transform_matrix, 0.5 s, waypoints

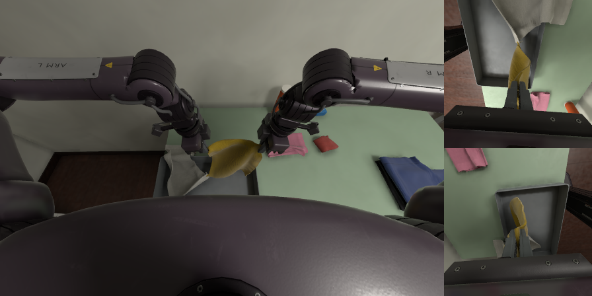R 358 -136 352, 0 17 -99, -100 0 0, 5. L 357 61 353, 0 -21 -98, 100 1 0, 3. Base. Head 0 62. Camera 120 0 805, 47 0 -88, 0 -100 0
right matrix: 0.004 -1.000 -0.001 0.358 -0.986 -0.004 0.169 -0.136 -0.169 0.000 -0.986 0.352; gripper: 0.005
left matrix: -0.007 1.000 0.003 0.357 0.978 0.008 -0.210 0.061 -0.210 0.002 -0.978 0.353; gripper: 0.003
base: 0.000 0.000 0.000
head: 0.001 1.082

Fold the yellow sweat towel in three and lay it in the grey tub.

right matrix: 0.001 -1.000 0.000 0.359 -0.985 -0.001 0.170 -0.136 -0.170 0.000 -0.985 0.374; gripper: 0.001
left matrix: -0.009 1.000 0.003 0.357 0.978 0.009 -0.210 0.060 -0.210 0.001 -0.978 0.375; gripper: 0.000
